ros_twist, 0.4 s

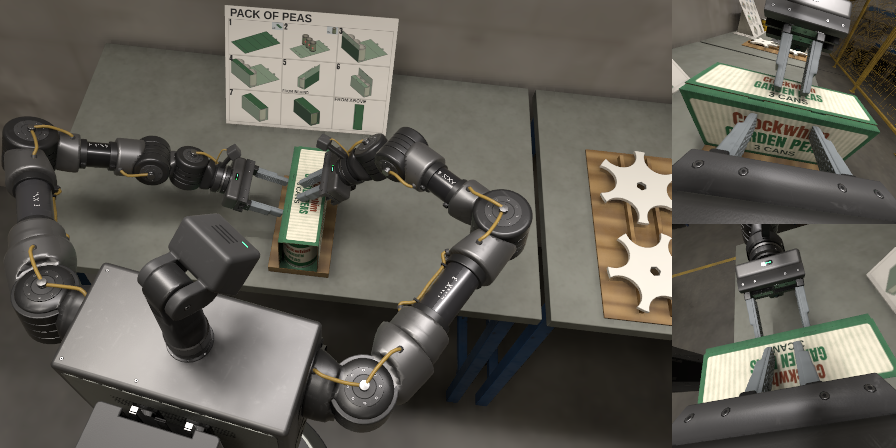R 532 -25 1023, -12 70 -70, 99 17 0, 27. L 523 30 986, 16 -93 -34, -99 -17 0, 73. Base. Camera -238 -262 2227, 50 10 -86, 27 -96 4

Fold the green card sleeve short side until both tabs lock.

right_twist: {linear: {x: 0.003, y: -0.022, z: 0.045}, angular: {x: -0.02, y: 0.00, z: 0.00}}
right_gripper: {position: 0.057}
left_twist: {linear: {x: -0.007, y: 0.047, z: 0.014}, angular: {x: 0.03, y: -0.01, z: 0.00}}
left_gripper: {position: 0.087}
cmd_vel: {linear: {x: 0.000, y: 0.000}, angular: {z: 0.000}}
